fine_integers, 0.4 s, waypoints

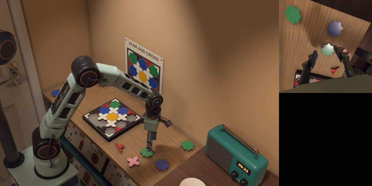R 474 -161 80, 0 0 -100, -85 -53 -1, 69. Base. Camera -295 -927 1241, 52 58 -62, 75 -67 0
47442,-16139,8012,-27461,15146,-31,6855,0,0,0

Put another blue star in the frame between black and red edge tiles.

45903,-25010,6038,-28843,12402,-81,7748,-2,-1,0
